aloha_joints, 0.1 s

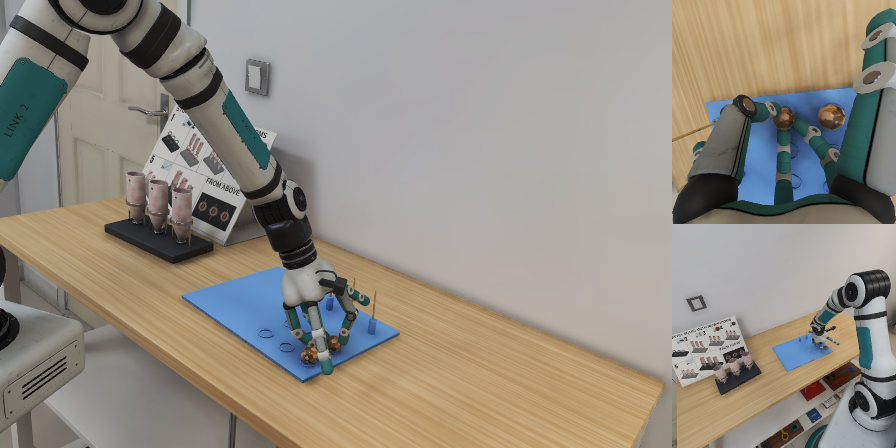R joints 36 23 119 -45 26 -87, 442 -376 851, 7 -43 -90, 3 90 -43, 21, tips 0 -19 146, 109 -35 133, 11 15 147, -11 15 146, -107 -35 134. Torso joints 595. Base. Camera -403 -588 1372, 91 24 -34, 30 -95 11
[0.635, 0.397, 2.081, -0.777, 0.448, -1.515, 0.14, 0.000, -0.019, 0.146, 0.109, -0.035, 0.133, 0.011, 0.015, 0.147, -0.011, 0.015, 0.146, -0.107, -0.035, 0.134, 0.595, 0.000, 0.000, 0.000]

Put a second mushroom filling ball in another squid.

[0.632, 0.357, 2.078, -0.719, 0.481, -1.576, 0.04, 0.000, -0.012, 0.142, 0.103, -0.033, 0.138, 0.006, 0.009, 0.143, -0.007, 0.009, 0.143, -0.101, -0.033, 0.139, 0.595, 0.000, 0.000, 0.000]
